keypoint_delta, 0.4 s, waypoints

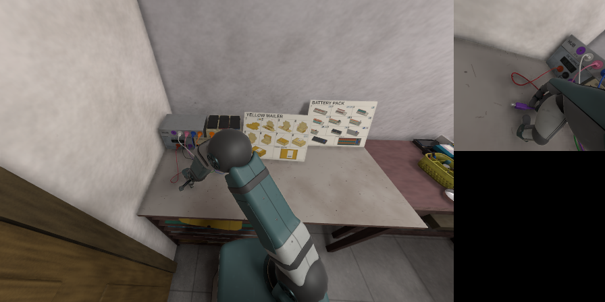R -214 751 447, -7 100 -5, -57 0 82, 12, tips 17 28 107, 17 66 108, 7 44 74. Base. Camera 757, 0 74 68, 100 0 0

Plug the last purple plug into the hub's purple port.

R493472496508502504500501509t500500500i500500500m500500500 B500500500
